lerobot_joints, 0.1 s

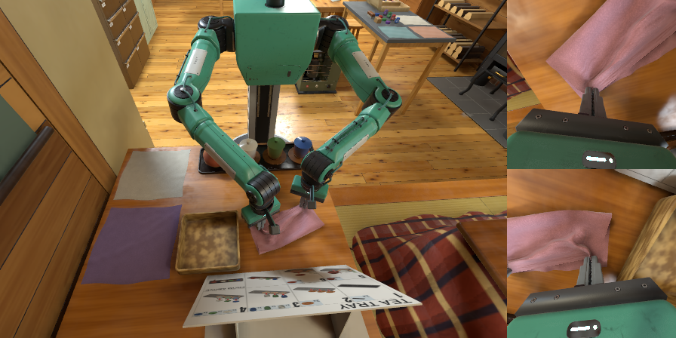R joints 82 14 -94 53 -93 79 -167, 758 -114 26, 0 0 -100, 44 -90 0, 2. L joints 76 15 -86 69 77 -86 28, 688 51 25, -1 0 -100, -43 -90 0, 2. Torso joints 532. Base. Camera 1104 -180 725, -64 7 -76, 8 100 2
{"right_j1.pos": 81.6, "right_j2.pos": 14.4, "right_j3.pos": -94.4, "right_j4.pos": 53.2, "right_j5.pos": -92.8, "right_j6.pos": 79.4, "right_j7.pos": -166.7, "right_grip.pos": 2, "left_j1.pos": 76.1, "left_j2.pos": 15.2, "left_j3.pos": -85.9, "left_j4.pos": 68.7, "left_j5.pos": 77.4, "left_j6.pos": -85.7, "left_j7.pos": 27.9, "left_grip.pos": 2, "t1.pos": 532.4, "forward.pos": 0.0, "left.pos": 0.0, "turn_left.pos": 0.0}

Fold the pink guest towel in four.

{"right_j1.pos": 81.5, "right_j2.pos": 14.4, "right_j3.pos": -94.6, "right_j4.pos": 53.2, "right_j5.pos": -93.2, "right_j6.pos": 79.3, "right_j7.pos": -167.2, "right_grip.pos": 15, "left_j1.pos": 75.8, "left_j2.pos": 15.0, "left_j3.pos": -86.2, "left_j4.pos": 68.7, "left_j5.pos": 77.3, "left_j6.pos": -85.8, "left_j7.pos": 28.0, "left_grip.pos": 4, "t1.pos": 532.4, "forward.pos": 0.0, "left.pos": 0.0, "turn_left.pos": 0.0}
